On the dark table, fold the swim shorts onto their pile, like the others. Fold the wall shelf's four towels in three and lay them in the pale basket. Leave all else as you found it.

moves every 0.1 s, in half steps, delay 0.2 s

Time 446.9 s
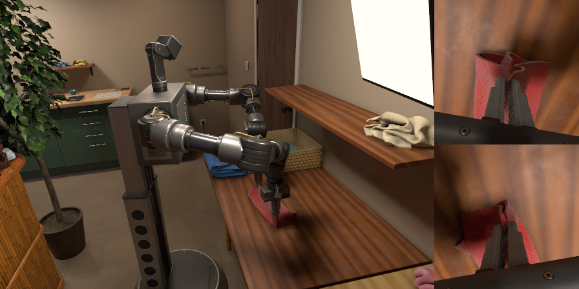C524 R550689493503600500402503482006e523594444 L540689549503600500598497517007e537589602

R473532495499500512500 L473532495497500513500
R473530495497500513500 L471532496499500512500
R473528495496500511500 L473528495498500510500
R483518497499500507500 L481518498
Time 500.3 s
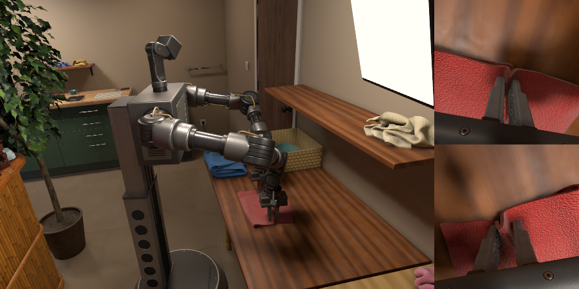C524 R549702500500600500400500495013e527597456 L544703556499600500599501515007e536598605

hold
R502500499500500500495
hold
hold
hold
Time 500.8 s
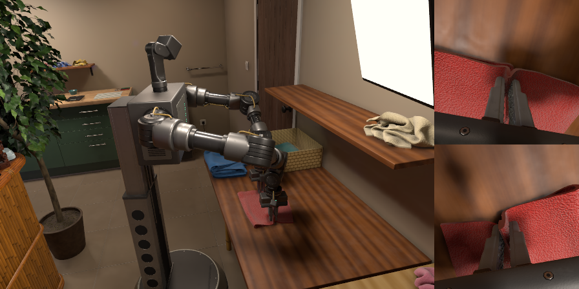C524 R549702500500600500400500495009e527597456 L544703556499600500599501515007e536598605

R500500500500500500495
R500500500500500500495
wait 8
R503490501500498500500 L500490500
R504478500500494500500 L500476500500502500500
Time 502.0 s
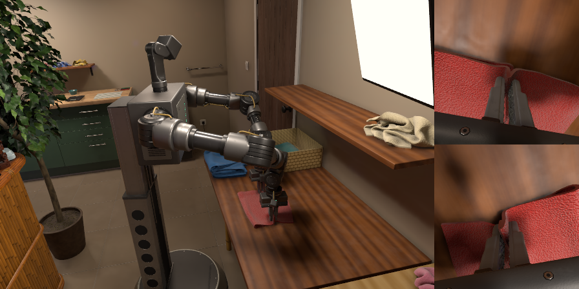C524 R549702500500600500400500495008e527597455 L544703556499600500599501515007e536598605

R505472502500494500500 L500468500
R505470502500494500500 L497468499
R507470501500494500500 L500468500e503468501
R507470501501492502500 L500468500e503470501
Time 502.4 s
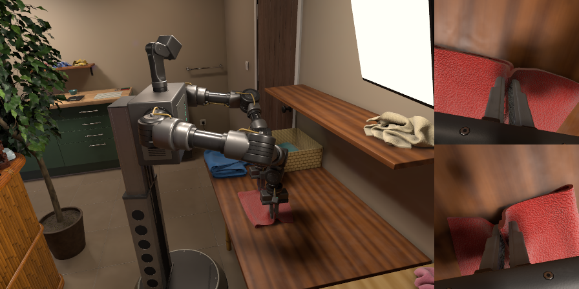C524 R550698500500600500400500492008e527595455 L544699556499600500599501515007e537595606

R505472502501492502500 L500468500500502500500
R504474500500494500500 L498470501
R503482501500496500500 L498480501
hold
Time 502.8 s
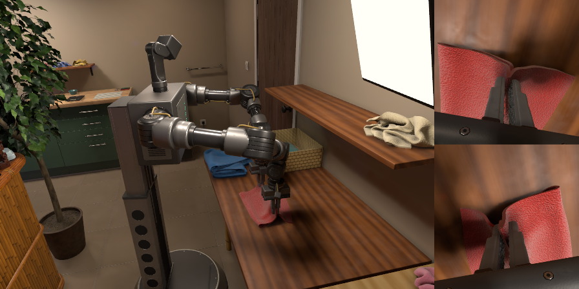C524 R552692500500600500401500487008e528591455 L544692556500600500599500514007e537590607

hold
hold
hold
R504482503500500496500e503482501 L504482503500500496500
R507464505501500493500 L508464507501500493500
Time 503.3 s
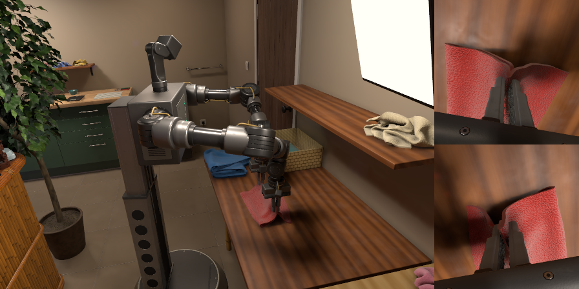C524 R552691500500600500401500486008e528589455 L544690556499600500599501514007e537588607

R508452507502500490500 L511454508502502490500
R508454507502500490500 L511454508502502490500
R507454505502500490500 L510454506502502490500
R510454506502500490500 L512454507502500490500
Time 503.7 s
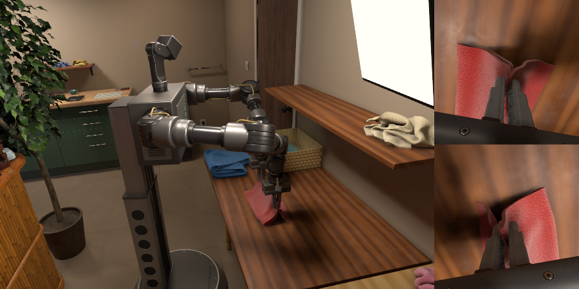C524 R553685501504600501401504487008e527585453 L545685557503600500599497514007e538584609

R510454506502500490500 L511454508504500489500
R510454506499500489500 L511454508502500490500
R508454507499500489500 L511454508502502490500e496456504
R509454509502500490500 L511454508502502490500
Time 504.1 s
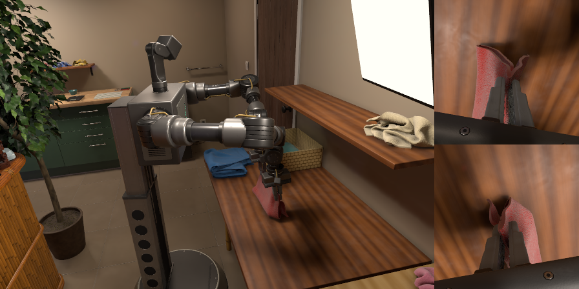C524 R555676503511599502401511487008e527579451 L548676558510599501599490513007e537577610

R508454507502500490500 L511454508501500488500
R509458505502502490500 L510458506502500490500
R506472504 L506472504
L504488503501500497500
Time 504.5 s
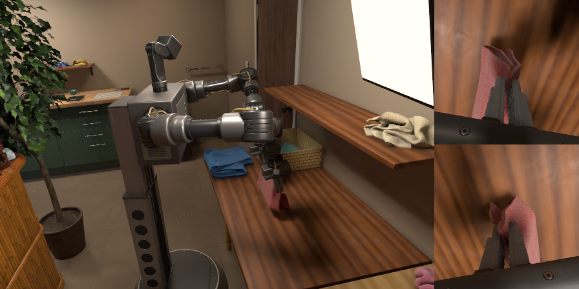C524 R557667504518598502402518487008e526573451 L550667560517598502598482512007e536569611

hold
hold
hold
R497500499499500498500
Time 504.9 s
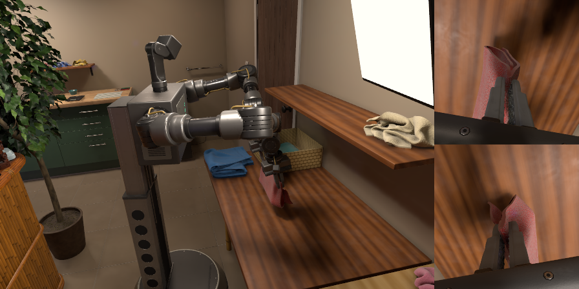C524 R558663504520598503403520488008e525571450 L551663560520598502597480512007e536566612

hold
hold
hold
hold
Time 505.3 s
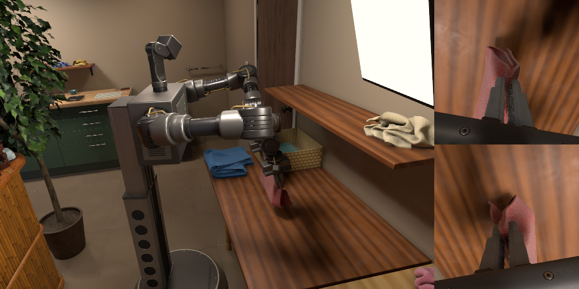C524 R557663504521598502403521488008e525571450 L551663560520598502597480512007e536566612

R498478519500504491500e502478513 L504478518502506490500
R494456537502510481500e504464531 L511456535502510481500
R488442548499512476500 L512442547499512476500
R486442549499512476500 L511444550499514476500
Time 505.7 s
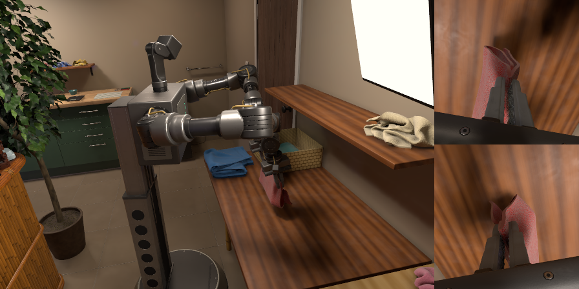C524 R557662505522597502403522489008e525570451 L551662561522598503597478511007e536565613

R488442548499512476500e502438564 L515444548499514476500
R489446546500514478500e499430574 L516444546502512477500
R488444544500514478500e493426581 L516444546502512477500
R489442546502514477500e485422588 L514442547502514477500
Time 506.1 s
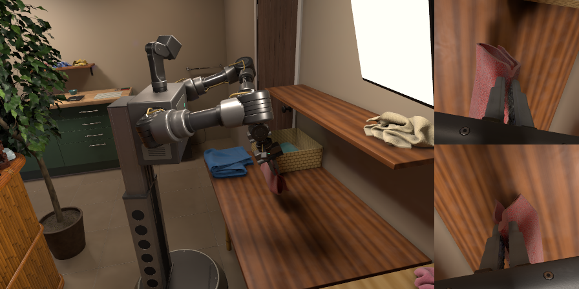C524 R555651515538592500408538497008e526560461 L554651571538593499593462502007e533556623

R487442546499512476500e477420598 L512444547500514478500
R488446544500512478500e470422602 L511446546500512478500
R492466529499508485500e477448570 L508466530501508484500
R498486510e486476531 L504486512
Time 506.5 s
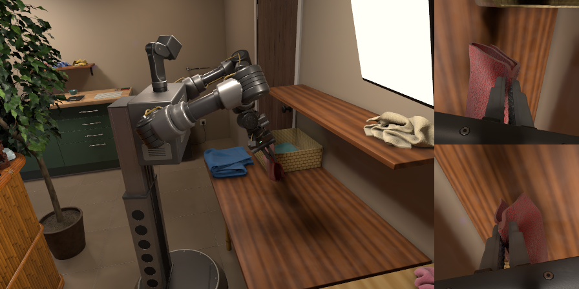C524 R553640524552585496415552505008e524545478 L557640580551586496586449494007e529549634

hold
L504500494
hold
hold
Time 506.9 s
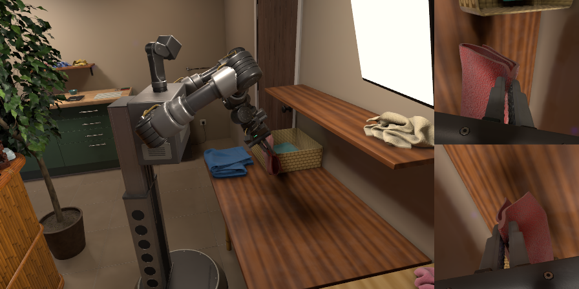C524 R552635528557582494418557508008e520538488 L558635584557582494581443491007e527546638

hold
R497496504 L498500505
L499500503500500500500
hold
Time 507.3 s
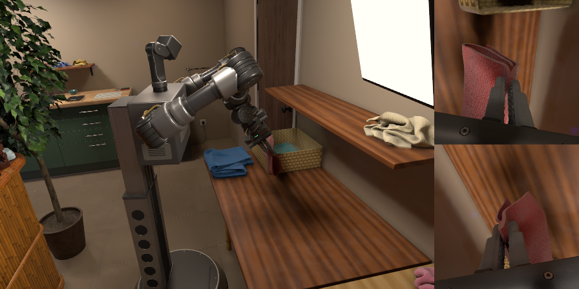C524 R552635528557582494418557508008e520538487 L558635584557582494582443491007e527546638

hold
hold
hold
L500498500 B501500503
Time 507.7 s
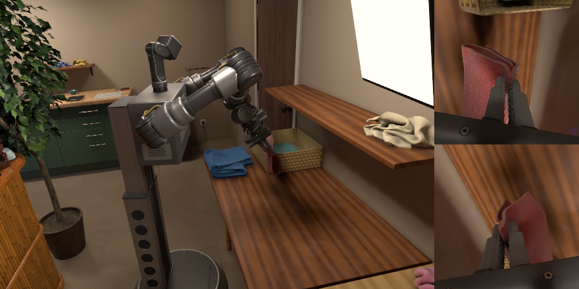C524 R552635528557582494418557508008e520538488 L558635584557582494582443491007e526546639

B504500512
R500500500 B509500526
R502500504 L502502504 B514501541
R504502507 B518501554
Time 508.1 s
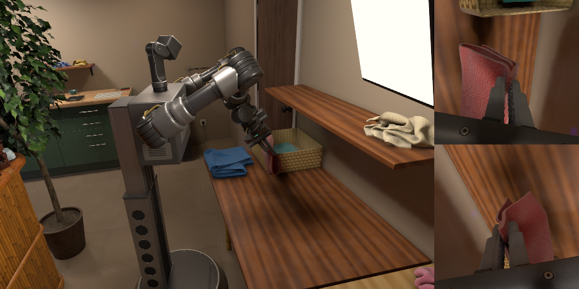C524 R553635529557582495418557507008e522538489 L558635585557582495582443492007e526546640

L502502508 B521501563
B524502569
B525502573
R498498501 B525502572
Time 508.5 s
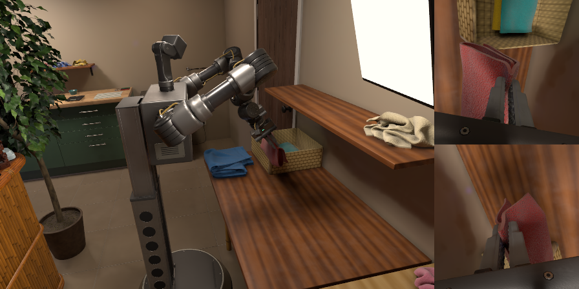C524 R562635550557582503418557495008e537538505 L559635606557582504582443504007e519546655

L498500501500498500500 B524502569
B522501563
B519501555
R498498496 B515501544
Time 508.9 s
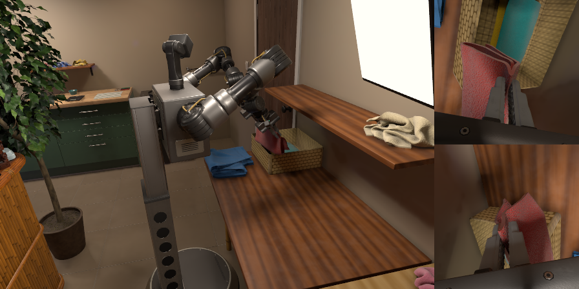C524 R570635581555582516421557477008e555538532 L554635635555582516579443522007e505546674

L498498496 B510501530
R499498494 B505500515
L501498493500500500500
hold
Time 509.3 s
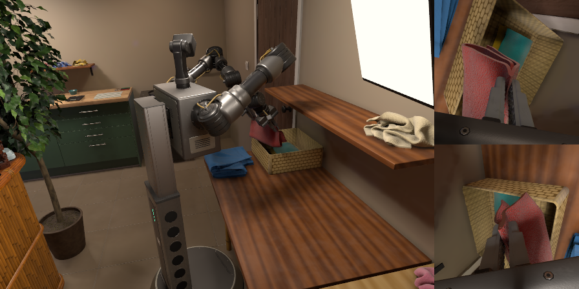C524 R571635601553582523425557467008e563538550 L548635653552582523575443533007e494546684

R500500496
hold
hold
hold
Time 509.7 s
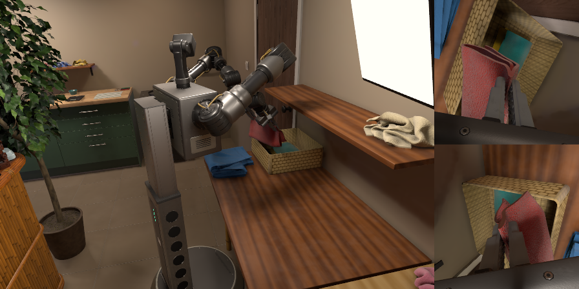C524 R571635601552582524425558466008e564538551 L548635652552582524575443534007e493546684

hold
hold
hold
hold
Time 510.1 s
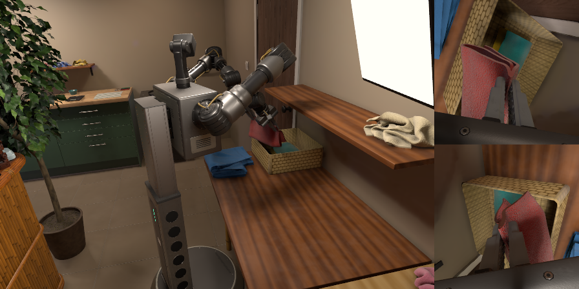C524 R571635601552582523425557466008e564538551 L548635653552582523575443534007e494546684

hold
R499500521500508496500 L515500526500508496500
R498498541503516492500 L532498551503516492500
R498498555504520489500e442498573 L541498569504520489500
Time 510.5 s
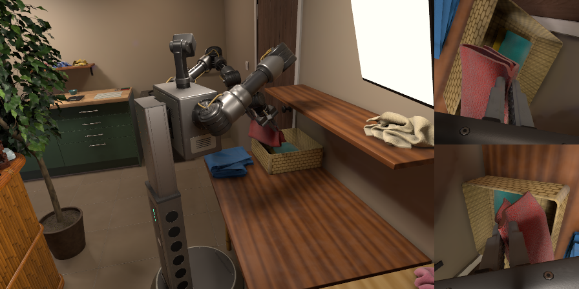C524 R571635601552582523425557466008e564538551 L548635653552582523575443534007e494546684

R500498554503522487500e434492570 L543500568503522487500
R505498542503522487500e442498562 L546498557503522487500
R511498530505520488500e458510550 L552498541503522487500
R521500519505516488500 L556498528505516487500
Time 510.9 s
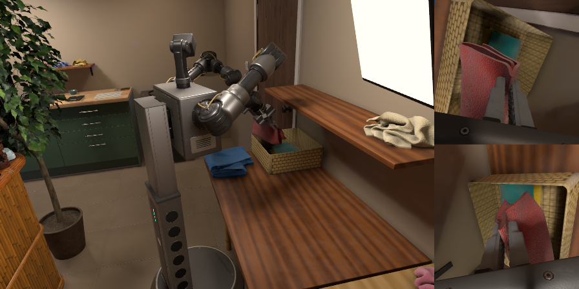C524 R571635610560578518425562477008e554538563 L555635664559579518575438523007e483555697

R529506513505510487500 L560502522505510484500
R540512514503504483500 L561510519505506482500
R550520515503502483500 L562520521504502480500e509542505
R560528517505500482500e515550517 L563528520504500480500
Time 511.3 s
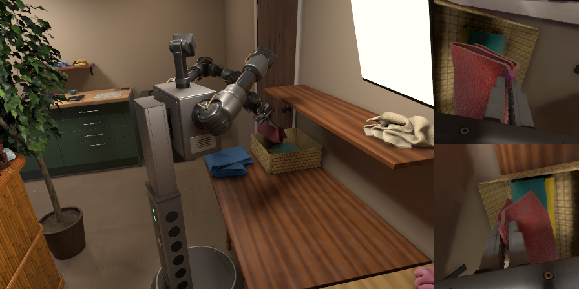C524 R575635615568573512429569487008e548541572 L566635670567573513572432513007e478563703

R568534515505500482500 L564534517504500480500
R574538515505500482500 L565538515504500480500
R575540516505498482500e527568509 L565540515504500480500
R573540517504498480500e536578500 L563540514502500481500
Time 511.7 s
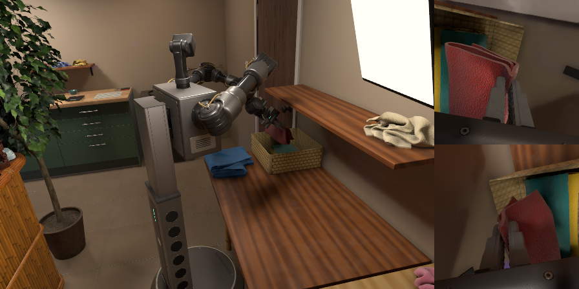C524 R586640619576564513437577489008e550550575 L578640674575564514563423511007e481572703

R569538513502500481500e534578497 L562538512503500483500
R565536510503502483500e530580497 L561536510505498482500
R561534510503502483500e528580493 L561534510505498482500
R561534510502502481500e526586489 L558534509505498482500
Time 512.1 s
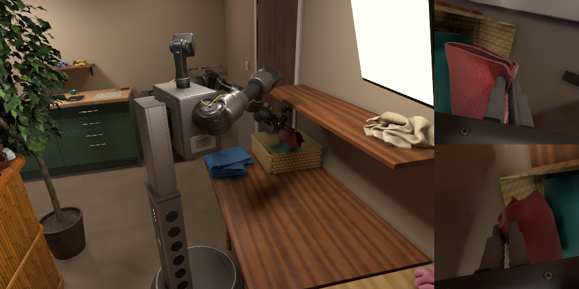C524 R601649622583554514447584490008e556564576 L591649677582555515554416510007e486583701

R561534510502502481500e523586488 L560534508505498482500
R558536509502502481500e516584488 L560536508505496482500
R555534506503502483500e512574488 L555534508505496482500
R538524504e510548488 L536522505
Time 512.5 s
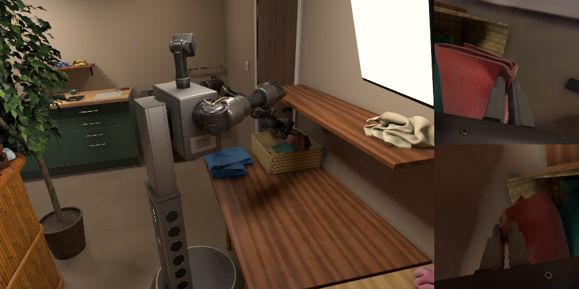C524 R613655624589544513456590492008e561580574 L603656679588545517544411508007e492593696

hold
L500498500501500497500
R497496499499500498500
hold
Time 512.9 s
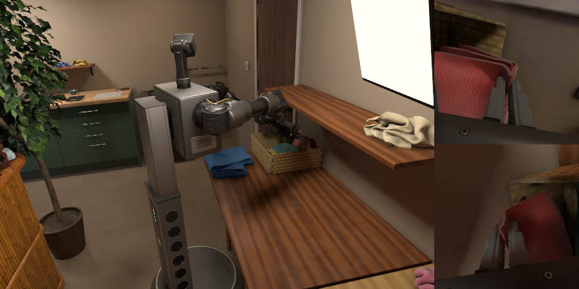C524 R621661625592538513463593494008e563590572 L611661681590538520538408507006e497600691

hold
hold
hold
R501500497 L503498496
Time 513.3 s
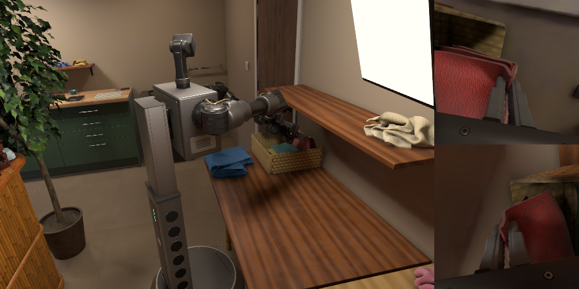C524 R621660625592538513463593493008e563590573 L611660681590538520537407507006e497600691

R503502496
L504500498
L502500499
hold
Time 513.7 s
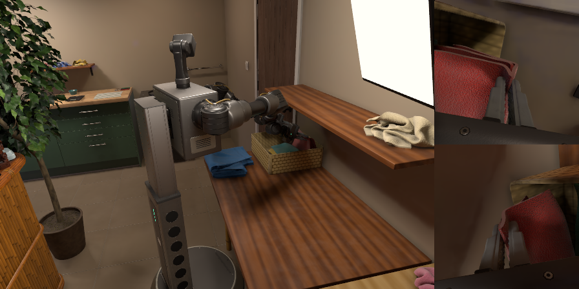C524 R621661625592538513463593493008e563590572 L611660680591538520537407507006e498600690

hold
hold
hold
hold
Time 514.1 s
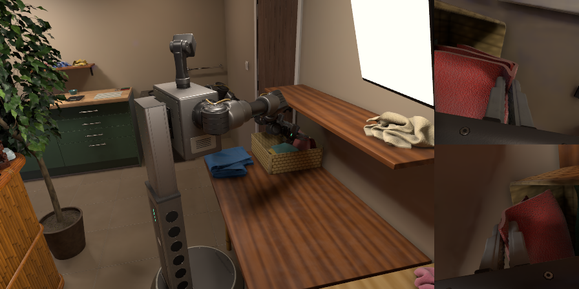C524 R621661625592538513463593493008e563590572 L611660680590538520537407507006e498600690

hold
hold
hold
hold
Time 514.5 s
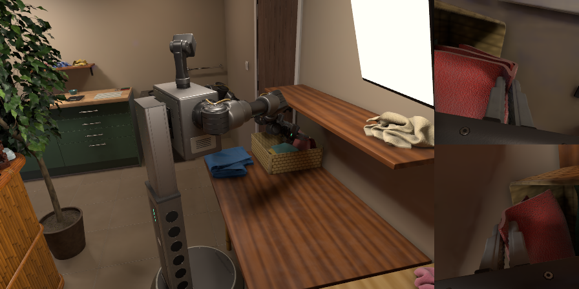C524 R621661625592538513463593493008e563590572 L611660680590538520537407507006e498600690

R491506500501508502500e492518506 L512502501501510502500
R481514498500516504500e482536513 L519506502500518504500
R476524496500516509500e482534513 L513512503500514509500
R478530495499512512500e490526507 L497520499499508512500
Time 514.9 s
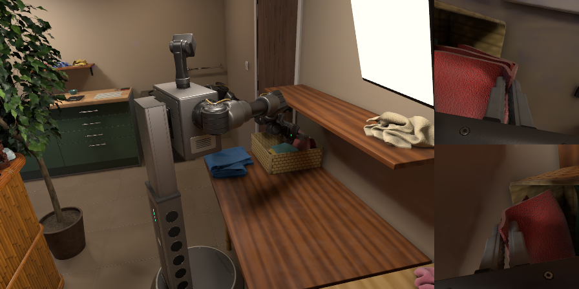C524 R621661625592538511462592494008e563591572 L612661680591538518538408506006e498600690

R479536495498506514500e496516502 L482526495499500516500
R479542495497500517500 L470534493500496518500
R478540495496496520500 L465536493500494518500
R475536495496496520500 L462536494499492521500
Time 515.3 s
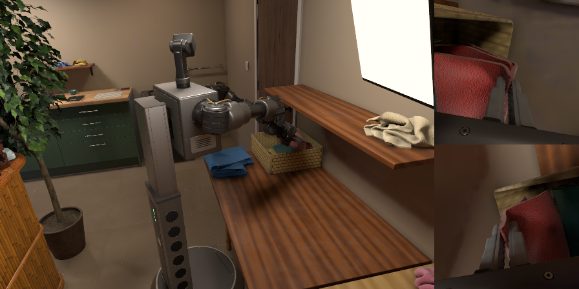C524 R616667624589545503455589497007e560597574 L612664680588545512545411504007e499599689

R473528495497494521500 L459532494497490521500
R472524494495494522500 L458528492498492523500
R471520492495494522500 L455526491498492523500
R468522494495494522500 L455524491498492523500
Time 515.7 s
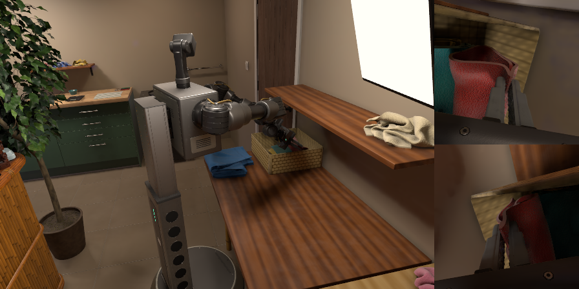C524 R611674623582556504444582493007e562598572 L605671679581557516556418507006e498598690

R468522494496496524500e511486490 L454526492498492523500e505486497
R466522495495496525500 L454526494498492523500
R463522494494496523500 L454526492496494524500
R463522494494496523500 L454526492497494526500
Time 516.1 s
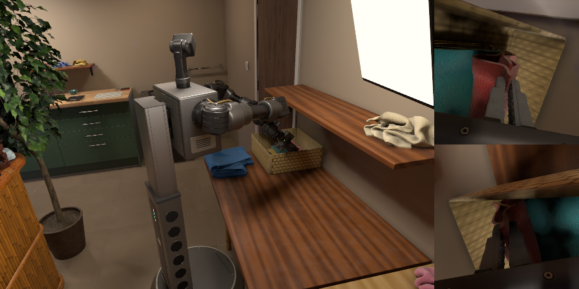C524 R605679622573568506432573488007e565596569 L596677677570569519568427512006e498597690

R461522493495498525500 L455526491497494526500
R465520493494498523500 L458524492498494523500
R475512495496498515500 L471516495498496514500
hold
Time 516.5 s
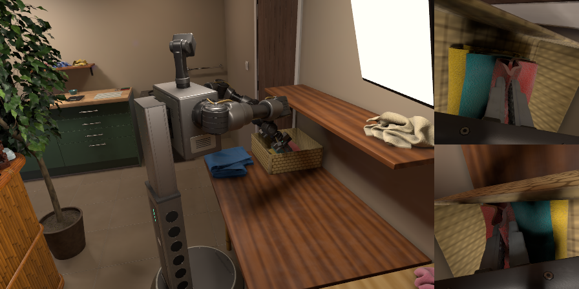C524 R598683621561579504422560484007e567596568 L587682676557579520578440516006e499595689

L497500499499500503500
R500500500
hold
R499500498499500503500 L500500500
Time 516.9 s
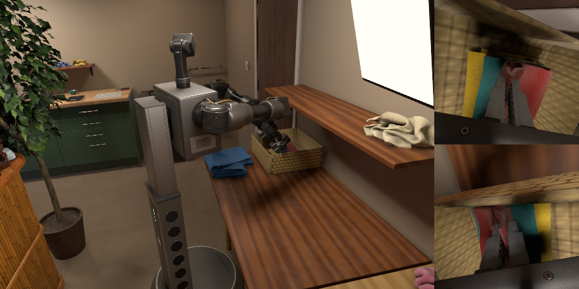C524 R595685620555583503418555482007e567596567 L583684675552583520582445518006e500595689

R492498497497502504500 L497498499500502504500
R486496498498504505500 L493498499499504507500
R481494498499506507500e496490506 L493496499497506508500
R480494496499506507500e495484509 L493496499497506508500
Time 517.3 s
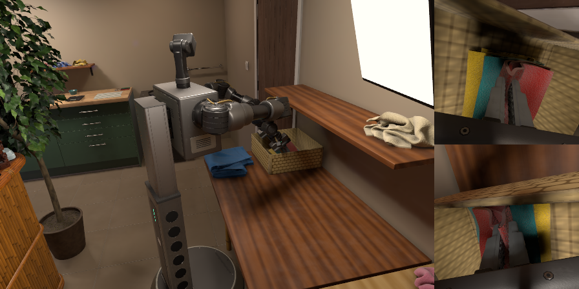C524 R595685620554584503418554482007e567596567 L583684675551584520582446517006e500595689

R487496495498504505500
L497496499
R499500498
hold
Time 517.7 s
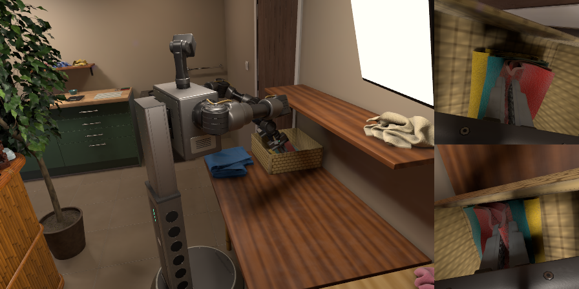C524 R591684620551586500415551485007e566594568 L582683675548586517585450515006e500594689

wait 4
R498500501 L498500501
hold
hold
R499498498 L499500498
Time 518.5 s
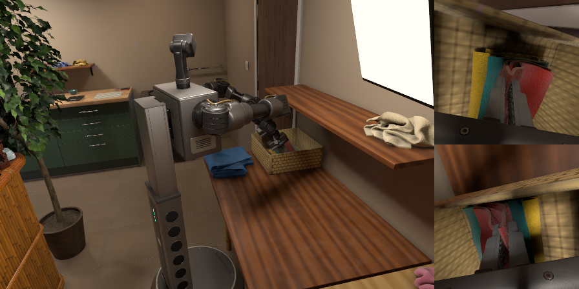C524 R591684620551586500415550485007e566594569 L581683675548586517585450515006e500594689

hold
R499498498500500500512 L499500498500502500513
R497498499501502502500 L497498499501502502500
R496496500500502504526 L496496500499500503522
R493494499e499486503 L495494498499500503500
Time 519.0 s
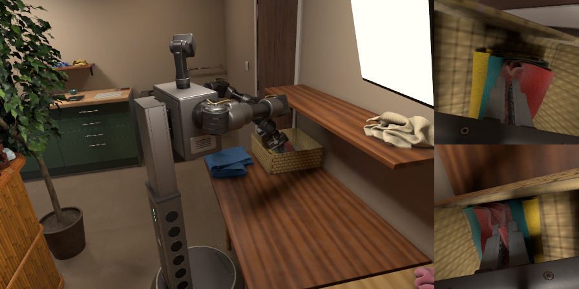C524 R591684619551586500415550485007e566594569 L581683675548586517585450515011e500594689

R490492498500500504500e499482503 L492492497499500503500
R487490497e502478499 L489488496497502504500
R485486496502498504500e504474498 L486486498497502504500
R480482496502498504500e504472498 L481484498498502505500
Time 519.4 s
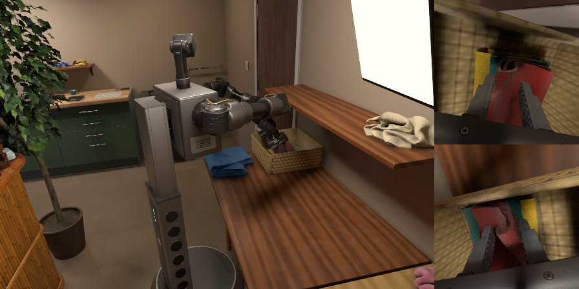C524 R589683619549587500414548486033e566592569 L580682675546587517586452515033e500593689

R479476497500498504500e504470498 L479476497
R478470495502498504500 L478470495498500501500
R478464495e500460500 L472466494
R475456495e495446503 L472458494498500501500e484466517
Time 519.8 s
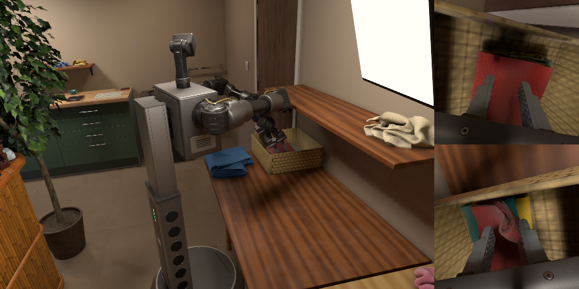C524 R586679619547588501413546485033e567587568 L577679674544589515588454514033e498589691

R471452496502498499500e491440504 L471452495498500501500e479460517
R471452495503498501500e495444498 L469452495496500500500
R468450494503498501500e492440497 L466452495495502498500
R468450494504498500500e488440499 L465450493495502498500
